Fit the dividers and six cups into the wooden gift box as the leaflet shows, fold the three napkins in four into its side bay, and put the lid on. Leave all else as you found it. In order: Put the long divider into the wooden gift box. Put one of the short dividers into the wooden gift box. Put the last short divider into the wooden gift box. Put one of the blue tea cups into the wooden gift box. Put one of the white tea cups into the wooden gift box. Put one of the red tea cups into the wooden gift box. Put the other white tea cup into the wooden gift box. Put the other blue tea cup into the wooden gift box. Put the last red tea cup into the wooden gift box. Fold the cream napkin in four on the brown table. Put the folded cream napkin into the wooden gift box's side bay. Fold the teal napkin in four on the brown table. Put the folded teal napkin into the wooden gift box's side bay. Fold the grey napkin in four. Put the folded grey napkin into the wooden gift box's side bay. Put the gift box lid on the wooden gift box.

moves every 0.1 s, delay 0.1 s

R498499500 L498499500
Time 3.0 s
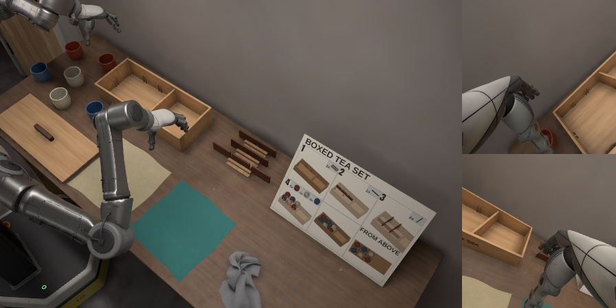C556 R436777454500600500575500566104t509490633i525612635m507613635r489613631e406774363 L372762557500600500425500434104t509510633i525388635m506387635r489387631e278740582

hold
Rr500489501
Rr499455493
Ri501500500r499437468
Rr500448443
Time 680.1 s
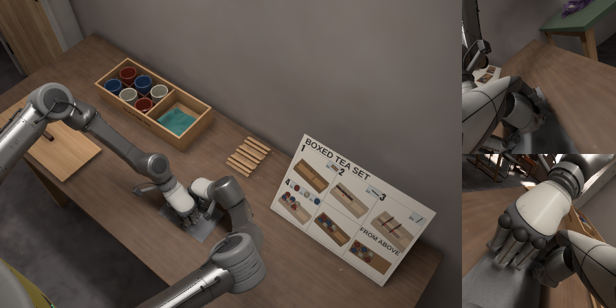C556 R463821413497600503425496566004t518544632i524564634m506565634r489563632e493724326 L450821399503600498425503566002t518456632i524438634m506436634r489439632e366718437

Rt500505499m500498500 Lt500494498m500503499
Rt500506498i500494499m500497500r500498500 L499501499499500499500t500494498
Rt500507498i500494498r500498500 L499501499t500494498
Rt500507498m500497499 Lt500494498m500502500
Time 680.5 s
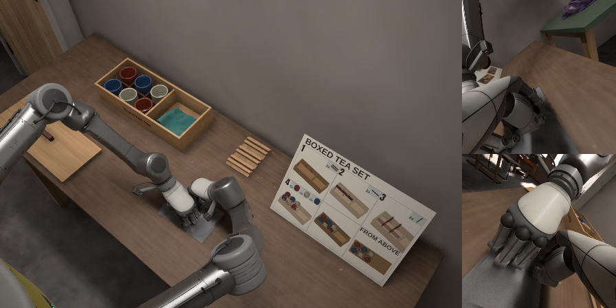C556 R463820414496600504425495566003t518544632i525563635m507564635r489561632e493725325 L450821399504600497425505566002t518456632i524438634m506437634r489439632e364719437

Rt500507498i499494498m500497499r500499500 Lt500494498
Rt500508497r500499500 Lt500494498
Rt500508497i499494498m500497499 Lt500494498i499504499m500503499r500501500
Rt500508497 Lt500494498
Rt500508497 Lt500494498
Rt500508497 Lt500493498
Rt500508497 L499500499t500493498
R500498499t500508497 L499498499t500493498
R500495499t500508497 L499496499t500493498r500501499
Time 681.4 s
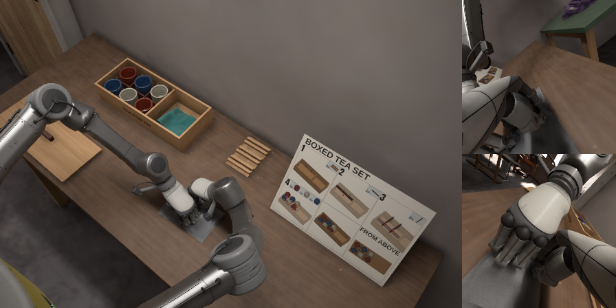C556 R463820413496600504425495566003t518544632i524563635m507563635r489559632e494724325 L450820399504600497425505566002t518456632i524438634m506437634r489439632e364719437

R499492499t500508497 L499492499t500493498
R499489499t500507497 L499489499t500493498i500504499r500502500
R499486499t500508497 L499487499t500493498i500505499m500503500
R499485499t500508497 L499486499t500493498
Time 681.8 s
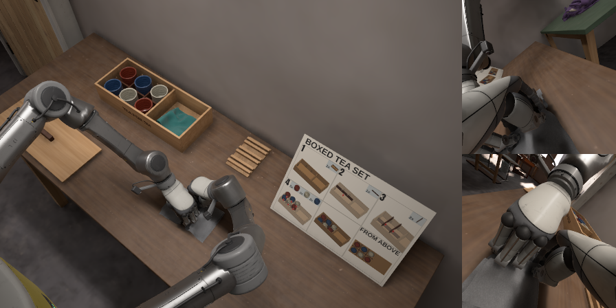C556 R463817413496600504425495566002t518544632i524562634m507563634r489559632e494721325 L450817399504600497425505566000t518455632i524438634m506438634r489440632e364715437

R500485499500500501500t500508497 L499485499t500493497
R500486499t500508497 L499486499t500492497i499506498m500504499r500502499
R499487499t500508497 L500486500t500492497
R499488499t500508497 L499488499t500492497
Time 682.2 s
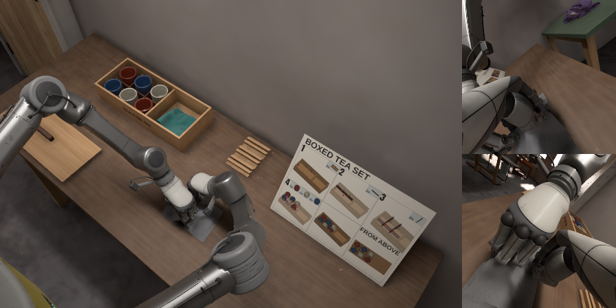C556 R463811413496600504425494566002t518544632i524562634m507563634r489559632e494717324 L450811399504600497425505566000t518455632i525439634m506439635r489441632e363710437

R499490499t500508497 L499490499t500491497
R499492500t500508497 L499493499t500491497
Rt500508497 Lt500491497
Rt500507497 Lt500491497i499506498r500501500
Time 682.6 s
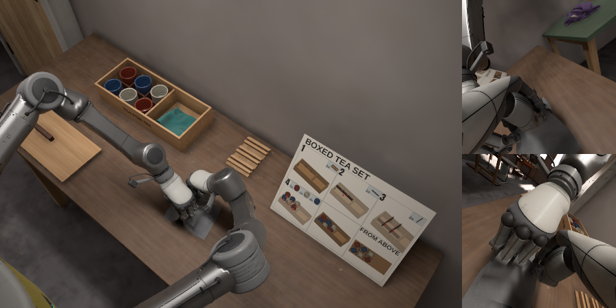C556 R463807413496600504425494566002t518545632i524562634m507563634r489559632e494714323 L450808398504600497425505566000t518455633i524439634m506439635r489442631e363708437

R500499499t500507497 L499499500t500491497
Rt500507497 Lt500491497
Rt500507497 Lt500491497
Rt500507498 Lt500491497i499507498
Rt500507498 Lt500491497r500501500
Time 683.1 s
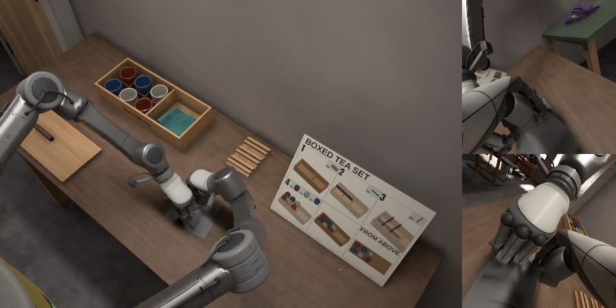C556 R463807413496600504425494566002t518544632i524562634m507562634r489559632e494714323 L450808399504600497425505566000t518455633i524439635m506439635r489443631e363708437

R499497499t500507498 L500497499t500491497
R499494499t500507497 L500493499t501490496m500504498
R499489499t500508497i499494498r500499500 L499489499t501490496r500501500
R499485499t500508497 L499486499t501490496
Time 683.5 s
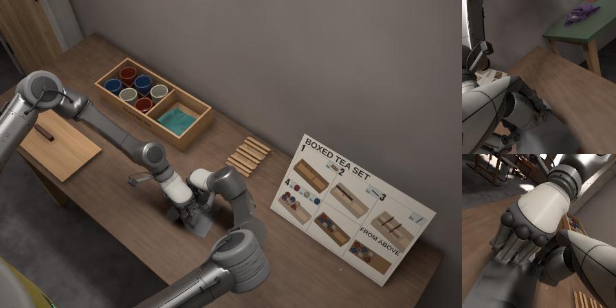C556 R463805413495600504425494566002t518545632i524562634m507563634r489559632e494713323 L450805399504600497425505566000t518455633i524439635m507440635r489443631e363705437

R499483499t500507497 L499483499t501490497
R500482499t500507497 L499482499t501490497
R500481499t500507497 L499482499t501490497
R499481499t500508497 L499482499t501490496
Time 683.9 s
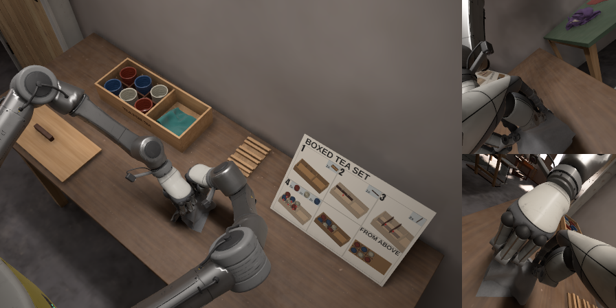C556 R463797413496600504425494566002t518545632i524562634m507562634r489558632e494707322 L450797399504600497425505566000t518455633i524439635m507440635r489444632e362699436

R499482499t500508497 L499481499t501490496i499508498m500504499r500501500
R499482499t500508498 L499481499t501490496
R499482499t500508498 L499482499t501490496
R500481500t500508497 L500482499t501489496m499505498r500501500
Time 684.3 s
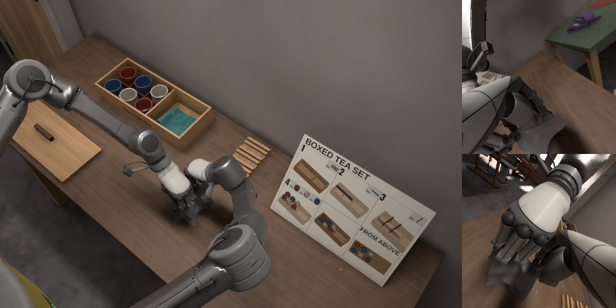C556 R463790413496600504425494566002t518545632i524562635m507563634r489558632e494702321 L450790398504600497425505566000t518456633i524440635m507440635r489444632e360693434

R500482499t500508497m500497499 L500483500t501488496i499507497
R499484499t500508497 L499484500t501488496
R499487499t500508497 L499487499t501488496
R499491499t500508497 L499491499t501488496
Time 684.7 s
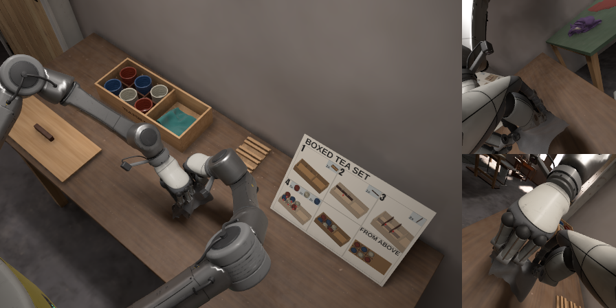C556 R463783413496600504425494566001t518545632i524563635m507562634r489558632e493697319 L450784399504600497425505566000t518455633i524440635m506441635r489444632e359688433

R499495499t500508497 L499495499t501489496i499508497
Rt500508497 Lt501489496
Rt500508497 Lt501488496
Rt500508497 Lt501488496
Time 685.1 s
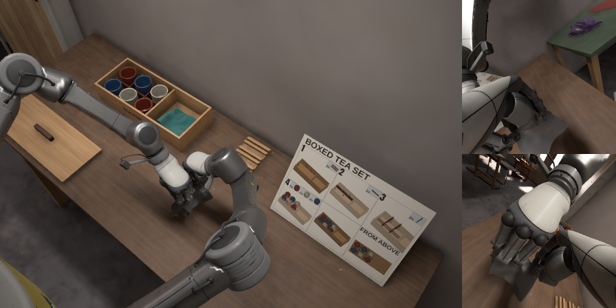C556 R463782413496600504425494566001t518545632i524563635m507562634r489558632e493697319 L450783398504600497425505566000t518455634i525440635m506441635r489444632e359687433

Rt500508497 Lt501488496r500501499
Rt500508497 Lt501488495
Rt500508497 Lt501488495
Rt500508497 Lt501488495
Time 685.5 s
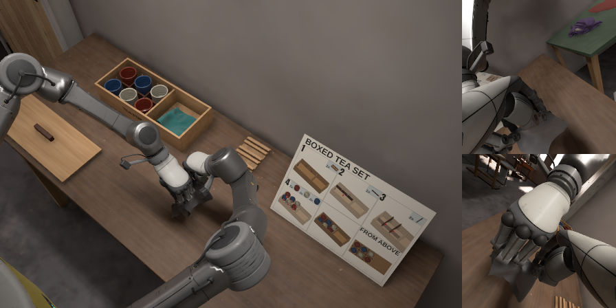C556 R463782413496600504425494566001t518545632i524563635m507562634r489558632e493697319 L450783398504600497425505566000t518455633i525440635m506440635r489445631e359687433

Rt500508497 Lt501488496
Rt500508497 Lt501488496
Rt500508497 Lt501488496
Rt500508497 Lt501488496
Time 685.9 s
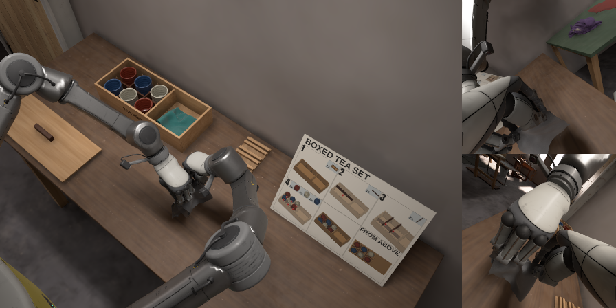C556 R463783413496600504425494566001t518545632i524563635m507562634r489558632e493697319 L450783398504600497425505566000t518455634i525440635m506440635r489445631e359687433

Rt500508497 Lt501488496
Rt500508497 Lt501488495
Rt500508497 Lt501488495
Rt500508497 Lt501488495
Rt500508497 Lt501488496
R500498500t500508497 L500499500t501488496
R503498501t500508497 L503499501t501488496
R507499502500500499500t500508497 L507499501t501488496
R511500503t500508497 L511499502501500501500t501488495
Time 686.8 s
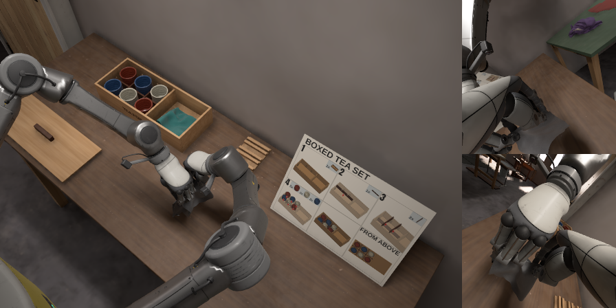C556 R465782414496600503425495566001t518545632i524563635m507562634r489558632e493697320 L451782399504600497425505566000t518455634i525439635m506440635r489445631e360688432

R514499504t500508497 L515500504t501488495
R516499504t500508497 L517499504t501488495
R517499504499500499500t500508497 L517499504t501488496
R517499505t500508497 L517499505501499500500t501488496
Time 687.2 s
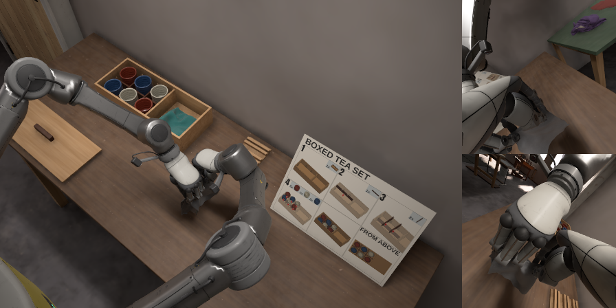C556 R473782416497600503425496566001t518545632i524563635m507562634r489558632e493699321 L460783401503600497425504566000t518455634i525440635m506440635r489445631e366689430

R517499505500499499500t500508497 L517499505t501488496
R517499504500499499500t500508497 L517499505501500500500t501488496
R516499504499500499500t500508497 L517499504501500501500t501488496
R515499505499500499500t500508497 L516499504t501488495
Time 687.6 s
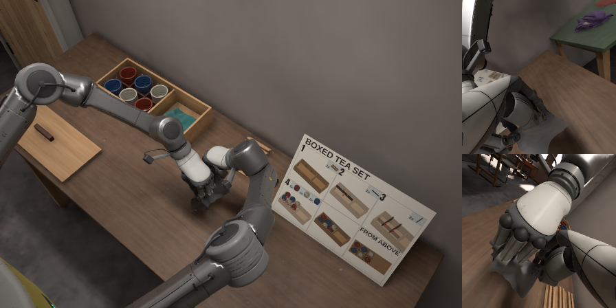C556 R480782418497600502424497565001t518545632i524563635m507562634r489558632e492702323 L467783403501600498425502566000t518455634i525439635m506440635r489445631e373691427

R513499504t500508497 L514499503501499500500t501488495
R510499503500500499500t500508497 L509499502t501488495
R506499501t500508497 L506498502t501488496
R502499500500500499500t500508497 Lt501488496
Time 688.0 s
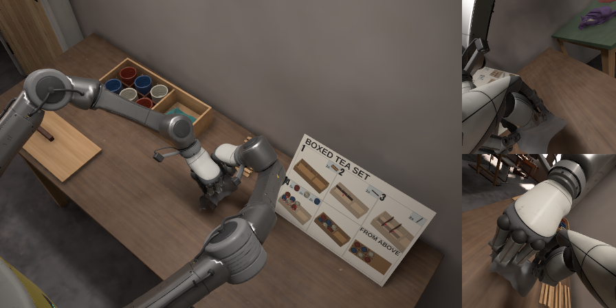C556 R485782420498600502424498565001t518545632i524563635m507562634r489558632e492704325 L472782405501600499424502565000t518455633i525440635m506440635r489445631e377692425

Rt500508497 Lt501488496
Rt500508497 Lt501488496
Rt500508497 Lt501488495
Rt500508497 Lt501488495
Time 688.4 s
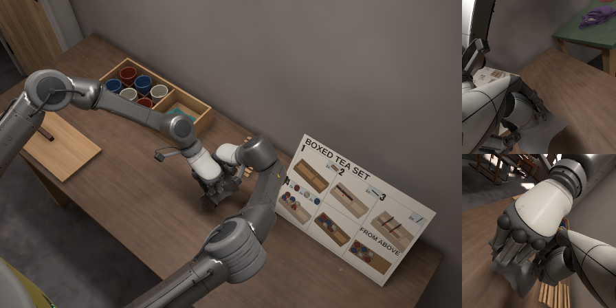C556 R485782420499600502424498565001t518545632i524563635m507562634r489558632e491704325 L472782405501600499424502565000t518455634i525439635m506440635r489445631e377692425

Rt500508497 Lt501488495 B503502500
Rt500508497 Lt501488496 B510508502
Rt500508497 Lt501488496 B519516504
Rt500508497 Lt501488496 B528524505
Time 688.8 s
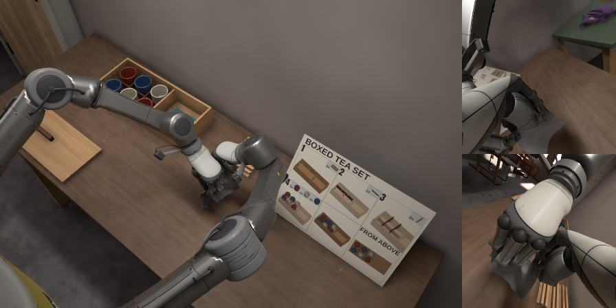C556 R485782425499600502424497565001t518545632i524563635m507562634r489558632e491704332 L472782410501600500424501565000t518455634i525440635m506440635r489445631e377692430

Rt500508497 Lt501488496 B535529506
Rt500508497 Lt501488495 B539533507
Rt500508497 Lt501488495 B542535507
Rt500508497 Lt501488495 B543536507
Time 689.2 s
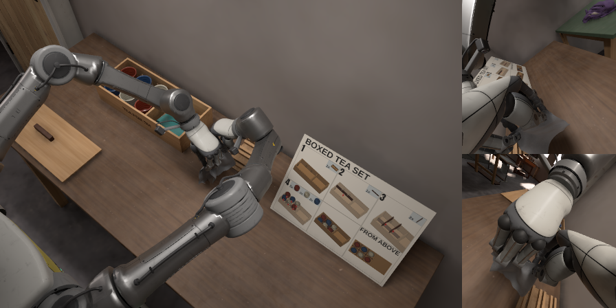C556 R482783454499600501422498563001t518545632i524563635m507562634r489558632e491704356 L469783439501600499422502563000t518455633i525440635m506440635r489445631e374692452

R498497498t500508497 Lt501488496 B540534507
Rt500508497 Lt501488496 B536530507
Rt500508497 Lt501488496 B530525506
Rt500508497 Lt501488496 B523519504
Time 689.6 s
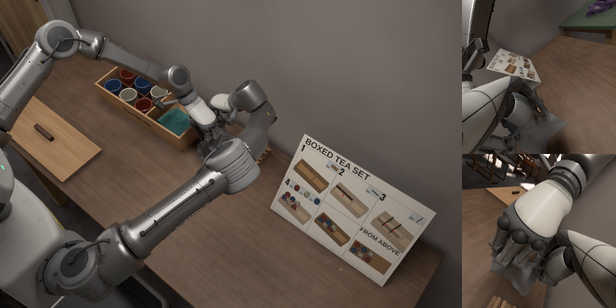C556 R479783474499600501421498562001t518545632i524563635m507562634r489558632e490704379 L467783459502600499421502562000t518455634i525440635m506440635r489445631e371692473

Rt500508497 Lt501488495 B514512502
Rt500508497 Lt501488495
Rt500508497 Lt501488495
Rt500508497 Lt501488496
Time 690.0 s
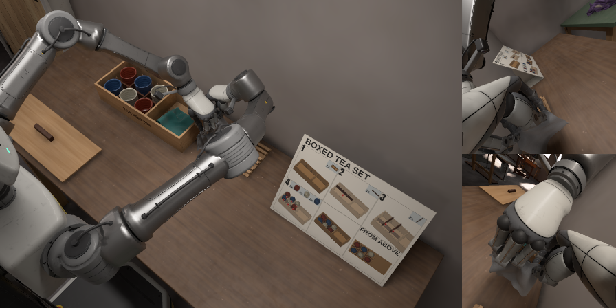C556 R478782479499600501421498561001t518545632i524563635m507562634r489558632e490703384 L466782463502600499421502561000t518455633i525440635m506440635r489445631e370692478

Rt500508497 Lt501488496
Rt500508497 Lt501488496
Rt500508497 Lt501488496
Rt500508497 Lt501488496
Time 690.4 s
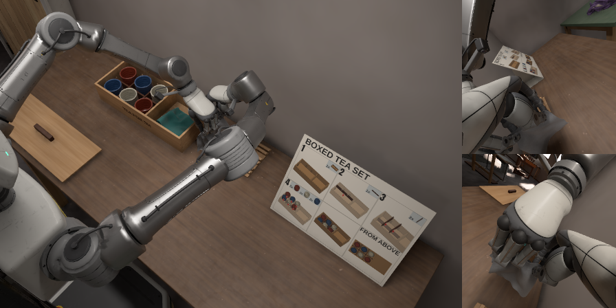C556 R479783479498600501421498561001t518545632i524563635m507562634r489558632e490704384 L466783463501600499421502561000t518455634i525439635m506440635r489445631e371692478

Rt500508497 Lt501488495
Rt500508497 Lt501488495
Rt500508497 Lt501488495
Rt500508497 Lt501488496
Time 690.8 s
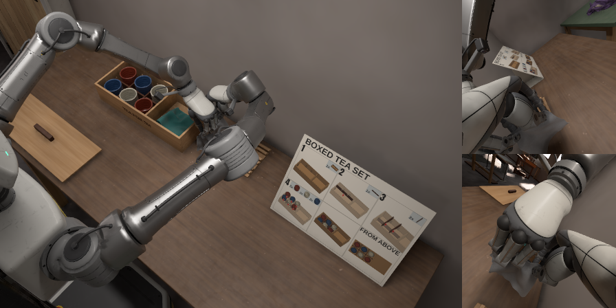C556 R479782478499600502421498561001t518545632i524563635m507562634r489558632e490704384 L466782463502600499421502561000t518455633i525440635m506440635r489445631e371692478

Rt500508497 Lt501488496
Rt500508497 Lt501488496
Rt500508497 Lt501488496
Rt500508497 Lt501488495
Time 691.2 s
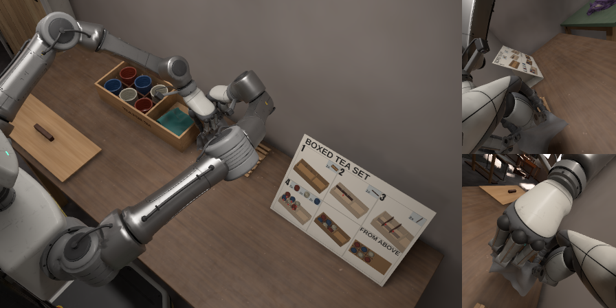C556 R479782478499600501421498561001t518545632i524563635m507562634r489558632e490704384 L466782463501600499421502561000t518455634i525439635m506440635r489445631e371692478

Rt500508497 Lt501488495
Rt500508497 Lt501488495
R498500500t500508497 L498500500t501488496
R497502501t500508497 L497502501t501488496
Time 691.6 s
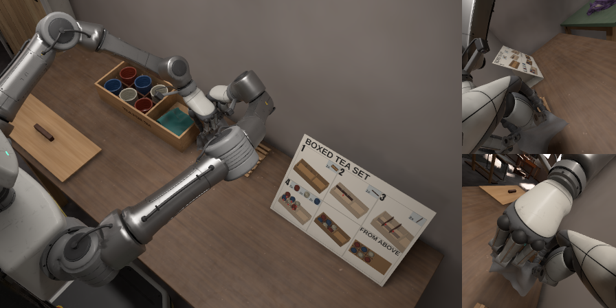C556 R478783479499600501421498561001t518545632i524563635m507562634r489558632e490704384 L466783463501600499421502561000t518455634i525440635m506440635r489445631e371692478

R495504502t500508497 L495504502t501488496
R494506503t500508497 L494506504t501488496
R493507504t500508497 L493508505t501488495
R492508505t500508497 L493509505t501488495
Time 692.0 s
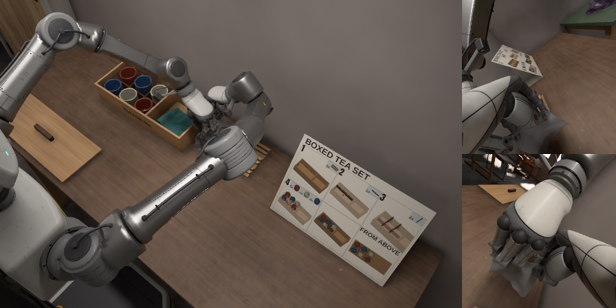C556 R477785480499600501421498561001t518545632i524563635m507562634r489558632e489706386 L464785465502600499421502561000t518455634i525439635m506440635r489445631e369694480

R492509505t500508497 L492509505t501488495
R492509505t500508497 L492508505t501488496
R492508505t500508497 L492507505t501488496
R491507505t500508497 L491506505t501488496
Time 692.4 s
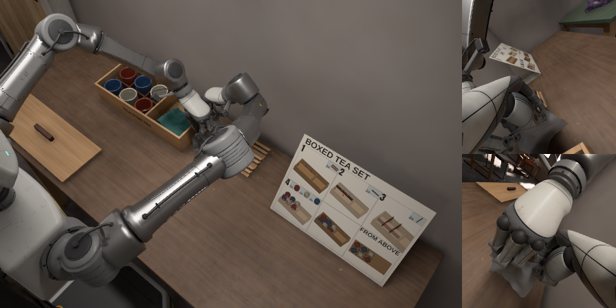C556 R473790483498600501421498561001t518545632i524563635m507562634r489558632e487709389 L461789467502600499421502561000t518455634i525440635m506440635r489445631e367697482

R491505505t500508497 L490505506t501488496
R491504506t500508497 L490504506t501488495
R490502506t500508497 L490503507t501488495
R489501506t500508497 L490502507t501488495
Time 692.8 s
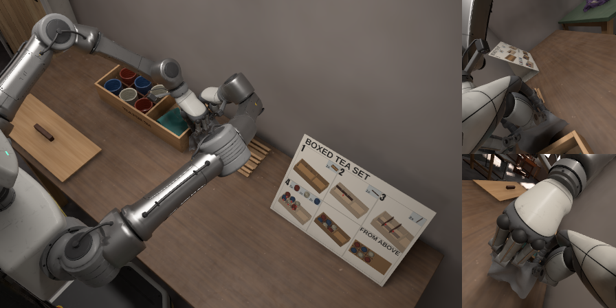C556 R470792486499600501421498561001t518545632i524563635m507562634r489558632e485711392 L458792471502600499421502561000t518455633i525440635m506440635r489445631e364698484

R489501507t500508497 L489501506t501488496
R489501507t500508497 L488501507t501488496
R489500506t500508497 L489500508t501488496
R488500506t500508497 L489500507t501488496
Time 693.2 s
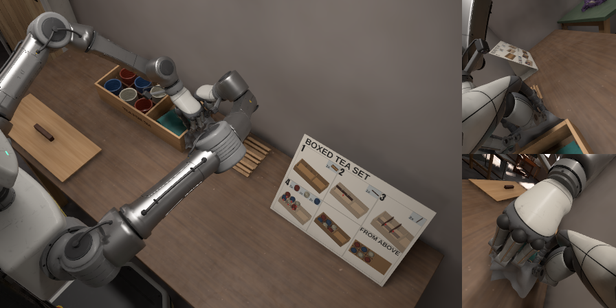C556 R465793490499600501421498561001t518545632i524563635m507562634r489558632e482712395 L453793474502600499421502561000t518455634i525439635m506440635r489445631e360698486

R489500507t500508497 L489500507t501488495
R489499507t500508497 L489500507t501488495
R489500506t500508497 L489500507t501488495
R489501506500500500500t500508497 L489501507t501488496
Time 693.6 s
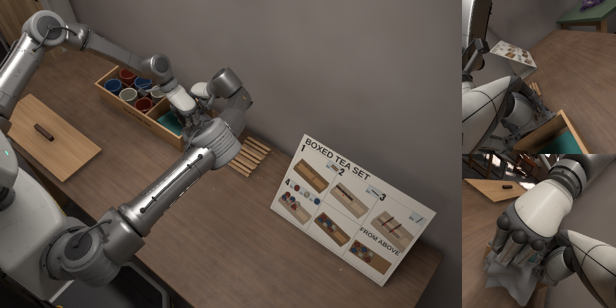C556 R460793493499600501421498561001t518545632i524563635m507562634r489558632e479713398 L448793478502600499421502561000t518455633i525440635m506440635r489445631e356698488

R489501506t500508497 L490502506t501488496
R489502506t500508497 L490502506t501488496
R491503506t500508497 L489503507t501488496
R490504506t500508497 L489504506t501488496
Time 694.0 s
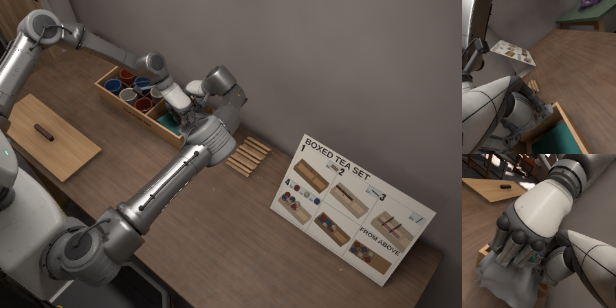C556 R456794496499600501421498561001t518545632i524563635m507562635r489558632e476715401 L444794481502600499421502561000t518455634i525439635m506440635r489445631e352699489

R490504506t500508497 L490505506t501488495
R490505505t500508497 L491505506t501488495
R491505505t500508497 L491505506t501488495
R491505505t500508497 L491505505t501488496
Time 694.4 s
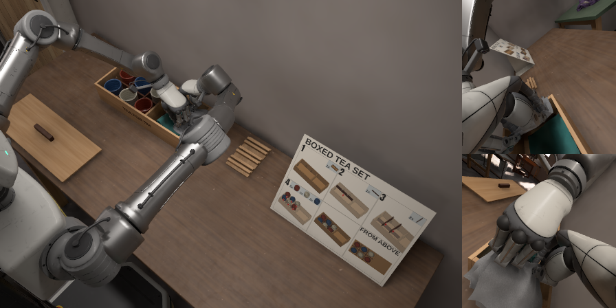C556 R452797500499600501421498561001t518545632i524563635m507562635r489558632e472718404 L440797484502600499421502561000t518455633i525440635m506440635r489445631e349701491

R490505505t500508497 L491506505t501488496
R491505505t500508497 L490506506t501488496
R490506505t500508497 L491505506t501488495
R491506505t500508497 L491505506t501488495
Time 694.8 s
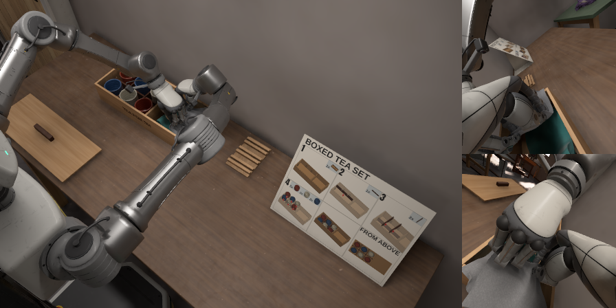C556 R448800503499600501421498561001t518545632i524563635m507562635r489558632e469722407 L436800487502600499421502561000t518455634i525439635m506440635r489445631e346703492

R491505504t500508497 L491506505t501488496
R491505504t500508497 L491506505t501488496
R491506505t500508497 L491506505t501488496
R491506505t500508497 L491506506t501488495
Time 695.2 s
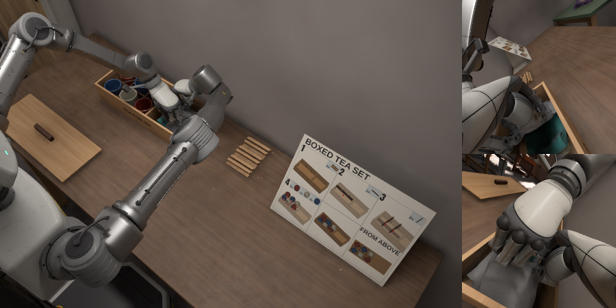C556 R445803506498600501421498561001t518545632i524563635m507562635r489558632e464726410 L432803490502600499421502561000t518455634i525439635m506440635r489445631e343705493

R491506505t500508497 L491506505t501488495
R491506504t500508497 L492506505t501488496
R491506504t500508497 L492506505t501488496
R492506504t500508497 L491506505t501488496
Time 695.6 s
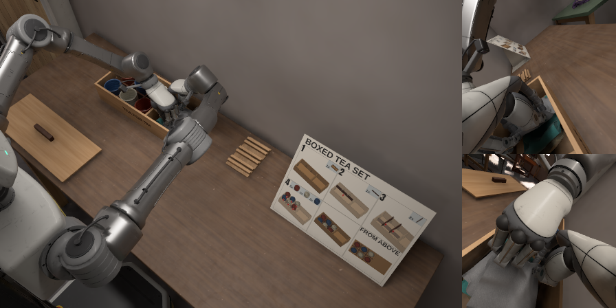C556 R441806509498600501421498561001t518545632i524563635m507562635r489558632e459731413 L429806493502600499421502561000t518455634i525439635m506440635r489445631e340708494

R492506503t500508497 L491506504t501488495
R492505502t500508497 L493506504t501488495
R493504501t500508497 L495505503t501488495
R495502500t500508497 L496503502t501488496
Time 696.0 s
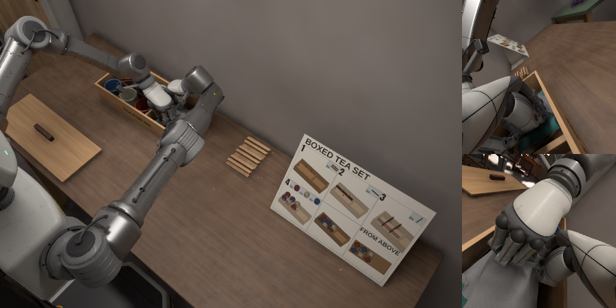C556 R437809511498600501421498561001t518545632i524563635m507562635r489558632e454736415 L425809495502600499421502561000t518455633i525440635m506440635r489445631e338710495

R498500499t500508497 L497501501t501488496
Rt500508497 Lt501488496
R499499496t500508497 Lt501488496
Rt500508497 Lt501488495
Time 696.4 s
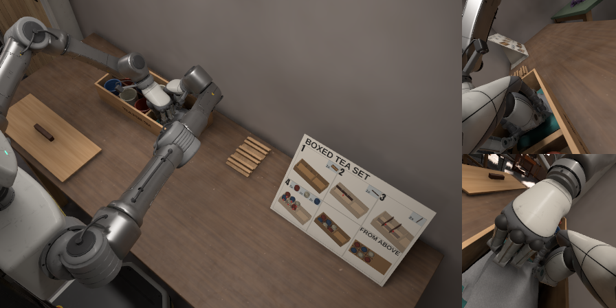C556 R437809512499600501421498561001t518545632i524563635m507562635r489558632e452738415 L425809496502600499421502561000t518455634i525440635m506440635r489445631e338710495

Rt500508497 Lt501488495
Rt500508497 Lt501488495
Rt500508497 Lt501488496
Rt500508497 Lt501488496
Rt500508497 Lt501488496
Rt500508497 Lt501488496
Rt500508497 Lt501488495
Rt500508497 Lt501488495
R500497495t500508497 L500497498t501488495
R502493494t500508497 L502494497t501488496
R504489493t500508497 L504489496t501488496
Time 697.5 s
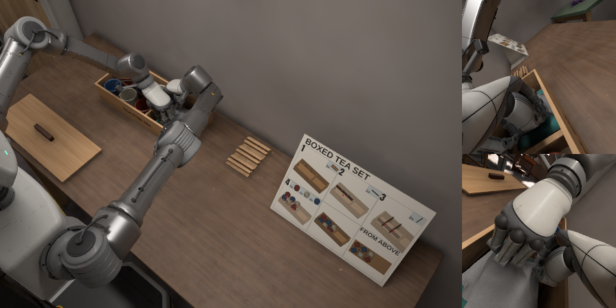C556 R437808512499600501421498561001t518545632i524563635m507562635r489558632e454736415 L425808496502600499421502561000t518455633i525440635m506440635r489445631e338710495

R505485492t500508497 L505485494t501488496
R505481491t500508497 L506482493t501488496
R506479491t500508497 L507480493t501488495
R507478492t500508497 L507479493t501488495
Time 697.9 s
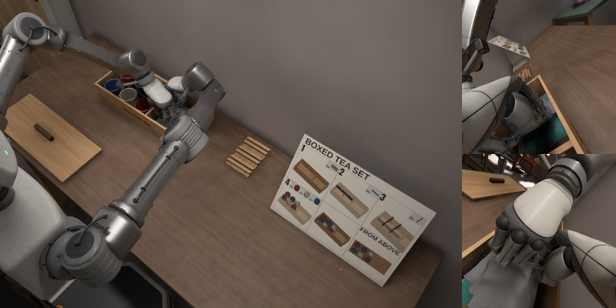C556 R440801510499600501421498561001t518545632i524563635m507562635r489558632e460727413 L428801494502600499421502561000t518455634i525439635m506440635r489445631e339704494

R507479492t500508497 L507479493t501488495
R507478492t500508497 L506479494t501488496
R506479492t500508497 L506479494t501488496
R506478493t500508497e502485498 L506478494t501488496
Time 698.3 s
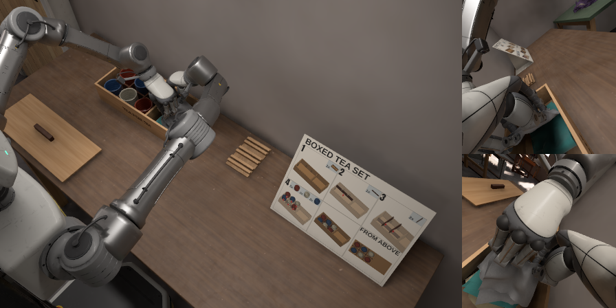C556 R443792507499600501421498561001t518545632i524563635m507562634r489558632e464719410 L431792492502600499421502561000t518455634i525440635m506440635r489445631e340698492

R506478493t500508497e501486498 L505478494t501488496e507486495
R505477493t500508497 L505478494t501488495e507487495
R505478494t500508497 L506478494t501488495
R505479494t500508497 L505478494t501488495
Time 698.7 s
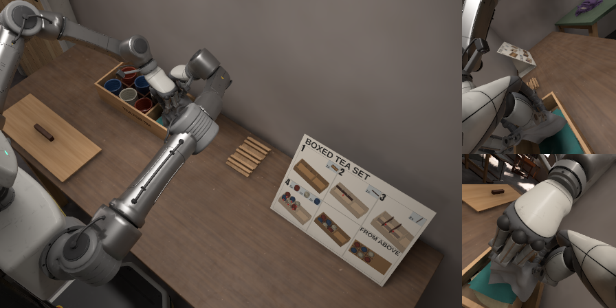C556 R445783505499600501421498561001t518545632i524563635m507562634r489558632e466711408 L433783489502600499421502561000t518455633i525440635m506440635r489445631e341692490

R505477494t500508497 L504478495t501488496
R505478494t500508497 L505479495t501488496
R505479494t500508497 L505480494t501488496
R507482493t500508497 L507481493t501488496
